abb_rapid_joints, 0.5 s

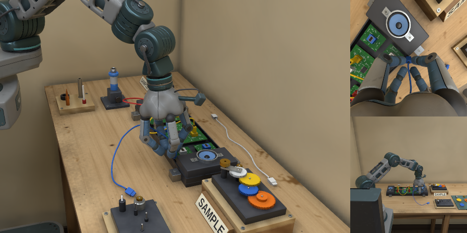R joints -33 87 49 75 -2 48 126, 514 -314 842, 10 -10 -99, -99 -4 -10, 20, tips 0 -21 157, 22 0 157, 0 18 156, -18 0 156. Torso joints 573. Base. Camera 236 -1133 1359, 30 84 -45, 94 -33 3
MoveAbsJ [-33.4,86.5,48.7,75.3,-1.9,48.1,126.4], vmax, fine, tool0;
g_MoveTo 20.0;
Set_thumb [0.0,-21.2,156.9];
Set_index [21.5,0.0,157.2];
Set_middle [0.0,17.8,156.0];
Set_ring [-17.7,0.0,156.1];
Set_torso [573.5];
Set_base [0.0,0.0,0.0];

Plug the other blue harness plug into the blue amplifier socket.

MoveAbsJ [-27.3,79.1,49.2,70.4,0.7,60.3,125.6], vmax, fine, tool0;
g_MoveTo 18.1;
Set_thumb [0.0,-19.3,156.1];
Set_index [18.2,0.0,155.9];
Set_middle [0.0,17.7,156.0];
Set_ring [-17.6,0.0,156.1];
